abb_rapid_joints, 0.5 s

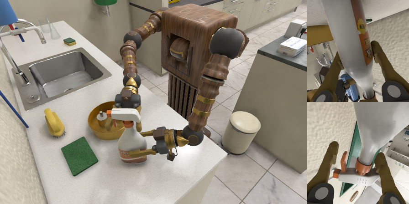R joints 88 -15 82 46 -1 12 -85, 646 277 203, 65 75 -11, -76 65 0, 82. L joints 121 21 -9 90 -74 61 27, 625 289 92, 74 -61 -29, 63 77 0, 55. Torso joints 424. Camera 784 621 636, -44 -59 -68, -79 61 -2
T_ROB_R: MoveAbsJ [87.9,-15.0,82.3,46.5,-0.9,12.2,-85.0], vmax, fine, tool0;
T_ROB_R: g_MoveTo 81.9;
T_ROB_L: MoveAbsJ [120.6,21.0,-9.4,89.8,-73.5,60.5,27.2], vmax, fine, tool0;
T_ROB_L: g_MoveTo 55.2;
Set_torso [423.9];

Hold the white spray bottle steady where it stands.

T_ROB_R: MoveAbsJ [87.1,-15.9,83.2,44.7,-2.2,11.5,-85.2], vmax, fine, tool0;
T_ROB_R: g_MoveTo 63.9;
T_ROB_L: MoveAbsJ [120.6,21.0,-9.4,89.8,-73.6,60.5,27.1], vmax, fine, tool0;
T_ROB_L: g_MoveTo 47.4;
